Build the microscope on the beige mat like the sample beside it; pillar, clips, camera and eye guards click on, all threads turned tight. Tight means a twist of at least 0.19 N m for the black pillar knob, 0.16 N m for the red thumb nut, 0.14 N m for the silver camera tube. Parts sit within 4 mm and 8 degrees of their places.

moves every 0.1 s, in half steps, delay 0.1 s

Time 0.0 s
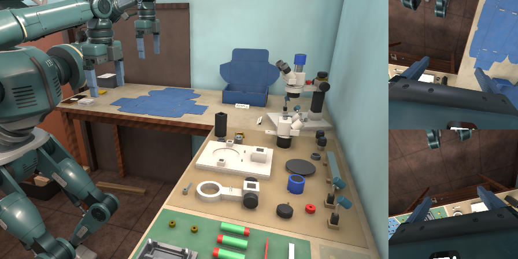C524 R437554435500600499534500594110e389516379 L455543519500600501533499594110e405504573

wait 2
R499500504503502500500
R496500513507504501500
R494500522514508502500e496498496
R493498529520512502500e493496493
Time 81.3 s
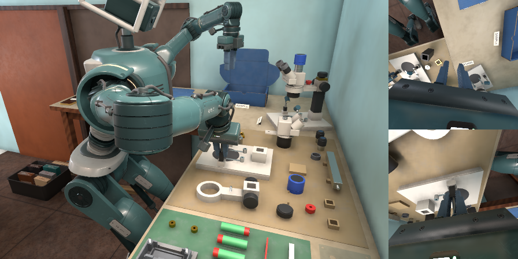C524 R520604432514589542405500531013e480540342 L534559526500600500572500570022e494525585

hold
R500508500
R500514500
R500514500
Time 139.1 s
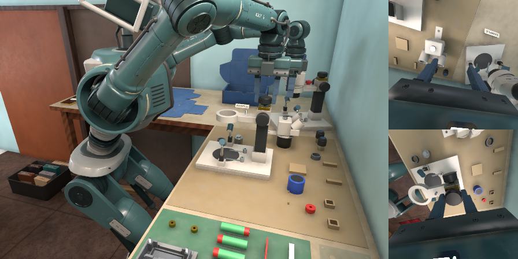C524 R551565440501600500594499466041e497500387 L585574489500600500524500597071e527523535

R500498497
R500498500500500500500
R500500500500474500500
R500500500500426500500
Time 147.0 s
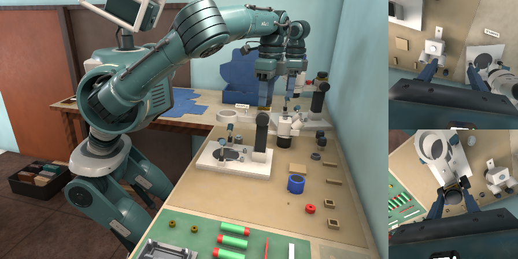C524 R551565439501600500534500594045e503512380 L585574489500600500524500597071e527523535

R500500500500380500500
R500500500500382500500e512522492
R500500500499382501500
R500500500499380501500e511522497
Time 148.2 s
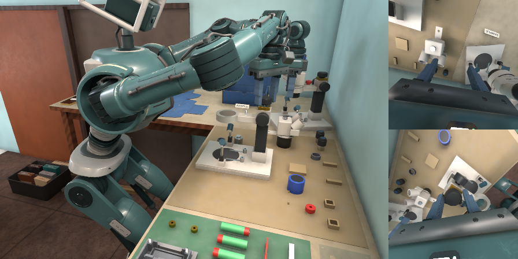C524 R551565439501600500426501433045e510526377 L585574489499600500524500597071e527523535

R501500501500380500500
R500500500500382500500e507516501
R500500500500382500500
R500500500500382500500e506512500
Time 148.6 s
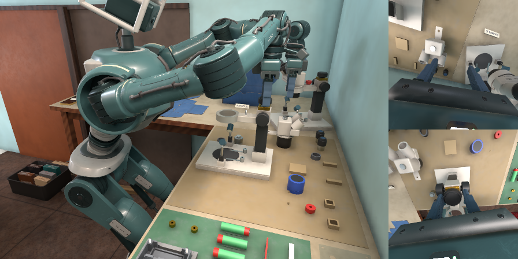C524 R551565439501600500494500400045e512529377 L585574489499600500524500597071e527523535

R500502500499380501500
R500500500500408500460
R500502500501454501460
R500500500500488500460
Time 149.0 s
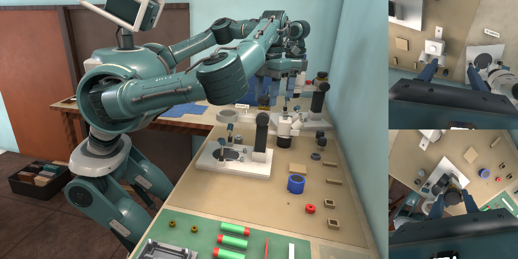C524 R551565439501600501563500422039e513532377 L585574489500600500524500597071e527523535

R501500499500500500490
R501500499500502500490
R501500499500502500490
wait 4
R500500497500550500500e496488499
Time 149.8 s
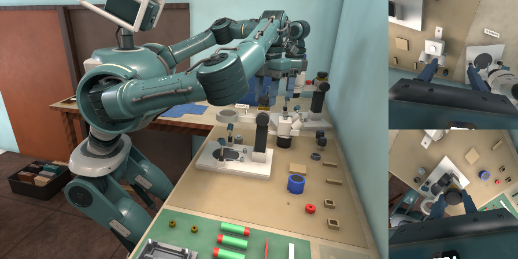C524 R551565439501600501565500424038e513533377 L585574489500600500524500597071e527523535

R500500497500600500500e486464498
R501500499500620500500e483460498
R501500499500620500500
R501500496499622499500e489476501
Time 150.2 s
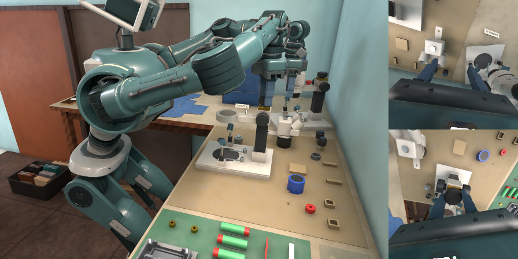C524 R551565439501600501491501400038e511527377 L585574489500600500524500597071e527523535

R501500496499620499500
R501500496500620500500e490478502
R501500496500622500500
R501500496499622499500e489476503
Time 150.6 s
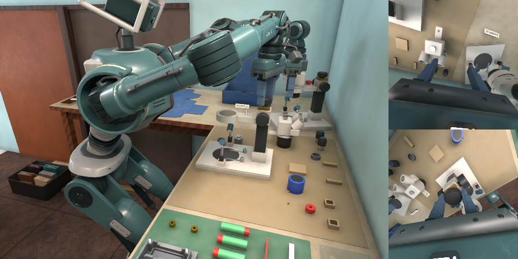C524 R551565440501600501418501443038e509522377 L585574489499600500524500597071e527523535

R501500496499622499500
R501500496499622499500e489474503
R501500496499622499500
R501500496499622499500
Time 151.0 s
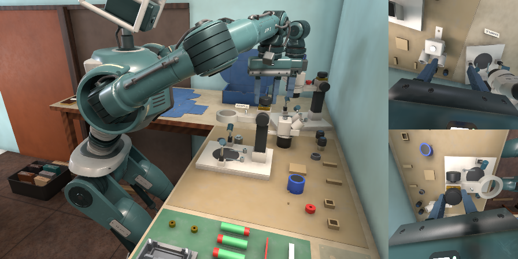C524 R551565440501600501401501517038e507519378 L585573489500600500524500597071e527523535

R501500496497622500500
R501500496497620500500
R498500496499622499500e485474508
R498500496499622499500
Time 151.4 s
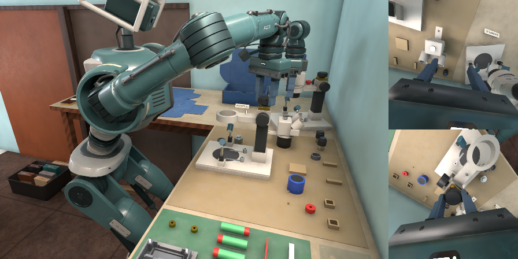C524 R551565440501600501452500587038e505515379 L585574489500600500524500597071e527523535

R500500497497620500500e484470512
R500500497497620500500
R500500497499620499500e484470515
R500500497497620500500
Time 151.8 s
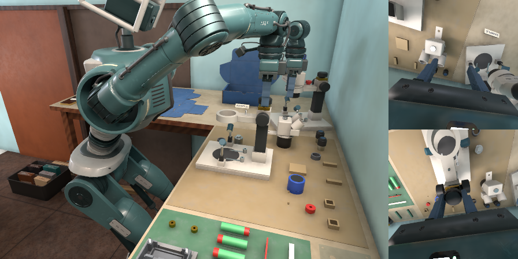C524 R551566439501600501547499589038e501508382 L585574489500600500524500597071e527523535

R500500497499622501500e481468521
R500500497500622500500
R500500497497620500500e492488509
R500500497497620500500
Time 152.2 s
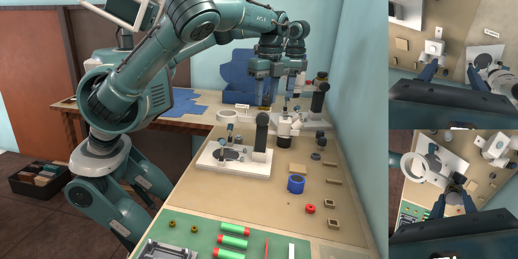C524 R551566439501600500598499519038e499503385 L585574489500600500524500597071e527523535

R500500497500612500500
R500500497500570500500
R500500497499524501500
hold
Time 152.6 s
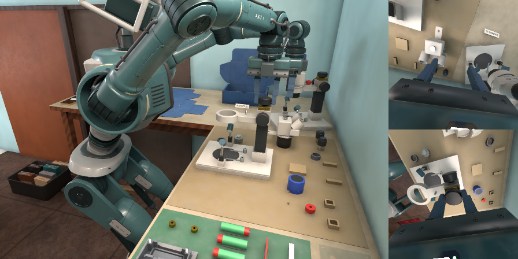C524 R551566439501600500594499466038e497501386 L585574489499600500524500597071e527523535

hold
R500500497499500501510
R500500497499500501507
hold
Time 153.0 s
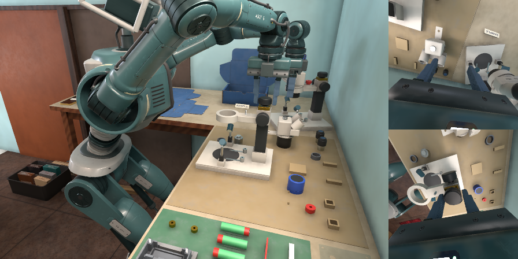C524 R551566439501600500594499466045e497501386 L585574489500600500524500597071e527523535

hold
R500500500500472500500
R500500500500426500500
R500500500500394500500
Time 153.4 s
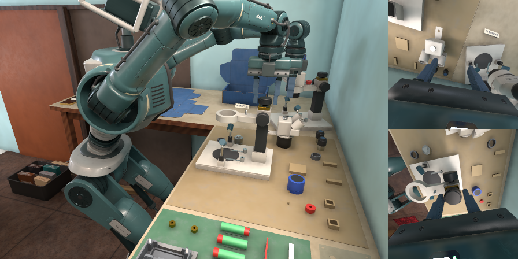C524 R551566439501600500598499481045e498502386 L585574489500600500524500597071e527523535

R500500500500382500500e516526482
R500500500500382500500
R500500500500382500500e515526486
R500500500500382503500
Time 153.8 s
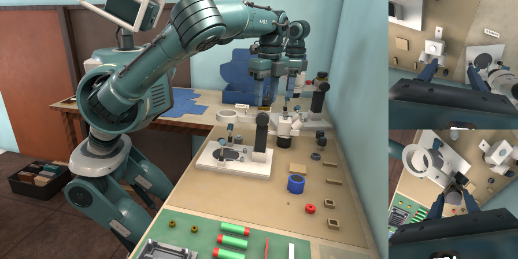C524 R551565439502600500578499563045e501508382 L585574489500600500524500597071e527523535

R500500500499382501500e514526491
R500500500500382500500
R500500500500382500500e514524491
R500502500501380501500
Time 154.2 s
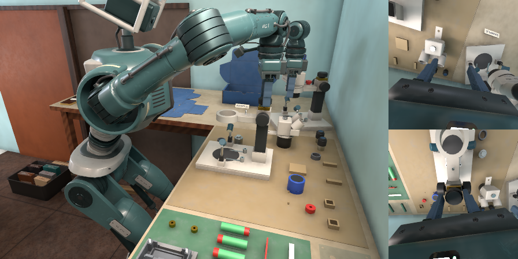C524 R551565439501600500502500600045e504514379 L585574489499600500524500597071e527523535

R500500500499380501500e512522495
R500500500499382501500
R500500500500382500500e508518497
R500502500501382501500
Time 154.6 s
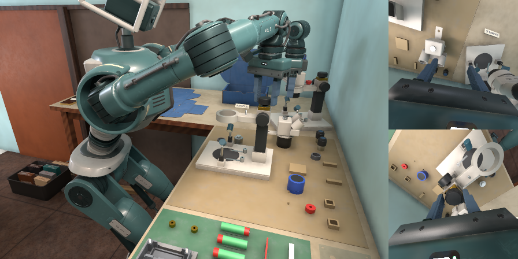C524 R551565439501600500417501555045e507520377 L585574489499600500524500597071e527523535

R500500500500382500500
R500500500500382500500e510516501
R500500500500382500500
R500500500500382500500
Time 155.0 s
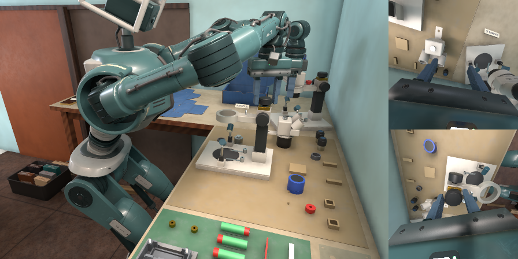C524 R551565439501600500402501481045e509523377 L585574489500600500524500597071e527523535

R500502500500382500500e508518500
R500500500499380501500
R500498500500380500500e506514500
R500500500500382500500
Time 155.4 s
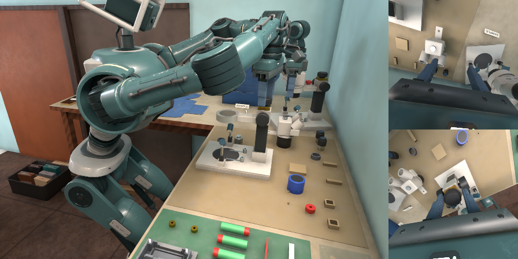C524 R551565439501600500452501412045e511528377 L585574489500600500524500597071e527523535

R500500500500382500500e504510501
R500500503499382501500e499496501
R500500500499380501500e499496501
R500500500501408501460
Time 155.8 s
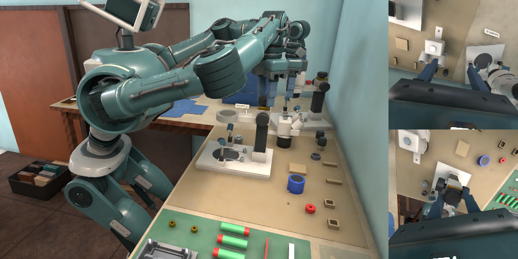C524 R551565439501600500548499412045e512529377 L585574489500600500524500597071e527523535

R500500500501456501460
R501500499500488500460
hold
hold
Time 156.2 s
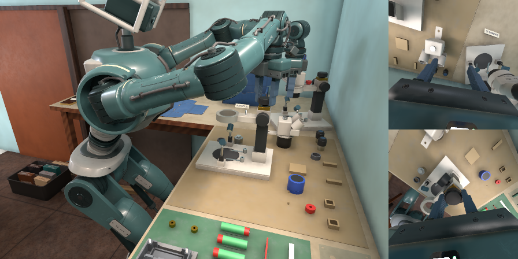C524 R551565439501600501565500424039e512530377 L585574489500600500524500597071e527523535

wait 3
R500500497499550499500
R500500497499600499500e493482499
R500500497500620500500
R501500496499620499500e492478500
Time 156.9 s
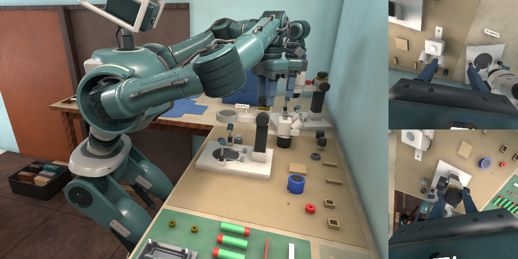C524 R551565439501600501513501401039e511528377 L585574489500600500524500597071e527523535

R501500496499622499500
R501500496499622499500e490480499
R501500496499622499500
R501500496499622499500e489474503
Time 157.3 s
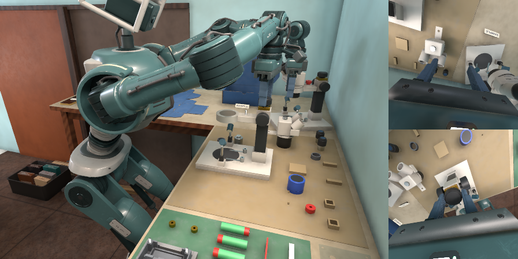C524 R551565440501600501432501427039e509524377 L585574489500600500524500597071e527523535

R501500496499620499500
R501500496497622500500
R501500496497622500500e489476506
R501500496499622499500
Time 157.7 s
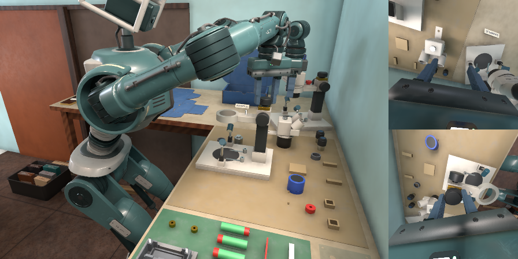C524 R551566440501600501400501506039e507519378 L585574489499600500524500597071e527523535

R501500496497622500500e486472506
R501500496497622500500
R500500497497620500500e486472509
R500500497497622500500
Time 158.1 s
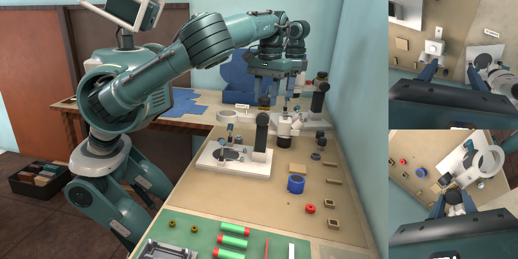C524 R551566440501600501442500581039e505514379 L585574489500600500524500597071e527523535

R500500497497622500500e485472511
R500500497500622500500
R500500497499620499500e484472515
R500500497497620500500
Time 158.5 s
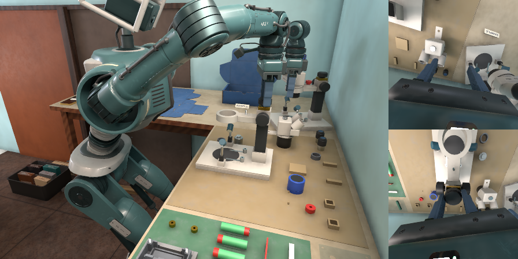C524 R551566439501600501516499599039e502510380 L585574489500600500524500597071e527523535

R500500497499620501500e483470519
R500500497500620500500
R500500497499618499500e491484510
R500500497499618501500e499496504
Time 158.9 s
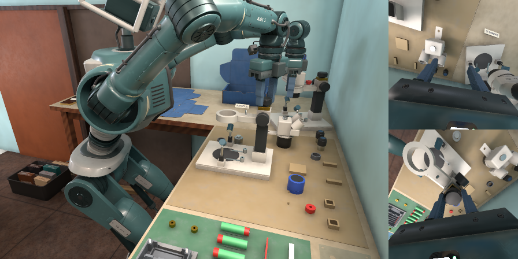C524 R551566439501600500592499540039e499504384 L585574489500600500524500597071e527523535

R500500497500618500500
R500500497499612499500
R500500497499572501500
hold
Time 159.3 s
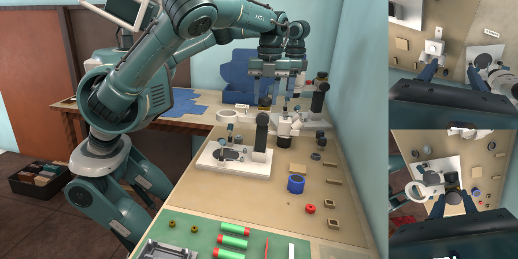C524 R551566439501600500595499468039e497501386 L585574489500600500524500597071e527523535

hold
hold
R500500497500500500510
R500500497500500500506
hold
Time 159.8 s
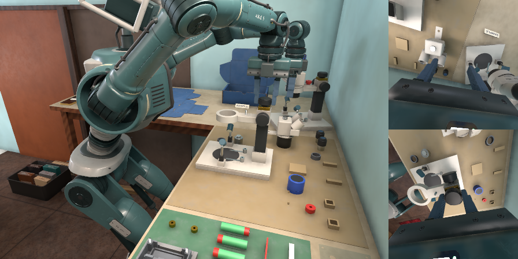C524 R551566439501600500594499466045e497501386 L585574489500600500524500597071e527523535

hold
R500500500499474501500
R500500500499426501500
R500500500500394500500
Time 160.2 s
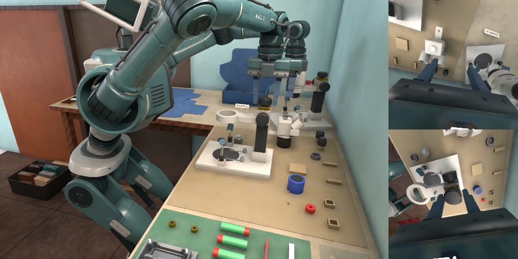C524 R551566439501600500596499473045e497502386 L585574489500600500524500597071e527523535

R500500500500384500500e517528481
R500500500500382500500
R500502500500380500500e515526486
R500502500500380500500
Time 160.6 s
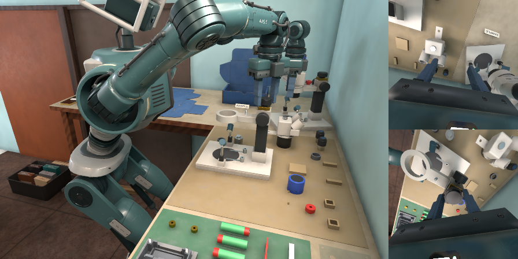C524 R551566439501600500585499553045e501508382 L585574489500600500524500597071e527523535

R500500500499382501500e514526491
R500500500499382501500
R501500501501382501500e512524492
R500500500501382501500
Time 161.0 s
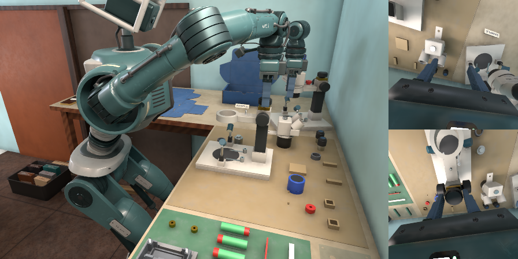C524 R551566439501600500512500599045e504514379 L585574489499600500524500597071e527523535

R500500500500382500500e511520494
R500500500500382500500
R500500500499382501500
R500502500499384501500e510520498
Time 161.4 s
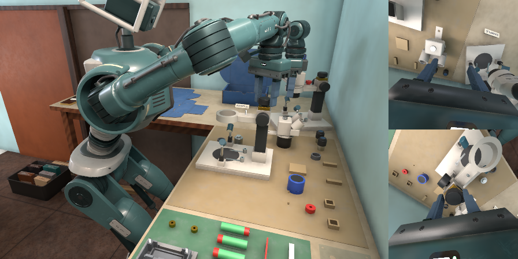C524 R551566439501600500430501572045e507519377 L585574489500600500524500597071e527523535

R500500500500384500500
R500498500500382500500e507518498
R500500500500380500500
R500500500500380500500e508518500
